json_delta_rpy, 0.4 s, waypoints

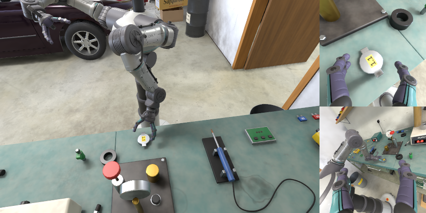R 321 -87 368, 2 96 -29, 89 -14 -42, 83, tips 0 -50 96, 8 49 97, -8 49 97. L 329 291 40, 64 10 -76, 16 -99 1, 77, tips 0 44 96, 8 -44 97, -8 -44 97. Camera 589 603 625, -52 -44 -73, -61 79 -4

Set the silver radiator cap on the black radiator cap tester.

{"left": {"position": {"x": 5.3, "y": 1.1, "z": -24.5}, "rotation": {"roll": -0.7, "pitch": 8.2, "yaw": 4.0}, "grip": 0.86, "thumb": {"thumb_x": 0.0, "thumb_y": -1.6, "thumb_z": 0.2}, "index": {"index_x": 0.0, "index_y": 3.6, "index_z": 0.1}, "middle": {"middle_x": 0.0, "middle_y": 3.6, "middle_z": 0.1}}}
